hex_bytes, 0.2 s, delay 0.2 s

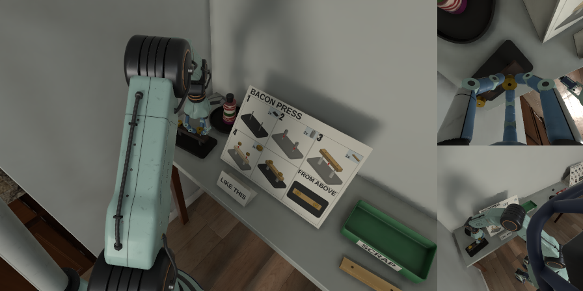R -78 712 697, 0 100 0, -29 0 -96, 22, tips 0 -20 146, 15 9 146, -17 10 146. Base. Camera 811, -1 76 65, 100 1 0

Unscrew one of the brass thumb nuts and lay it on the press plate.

8AF8E982E8047FFC8FF3980080D7F97ED7F17EF81B7EF7EE800800800
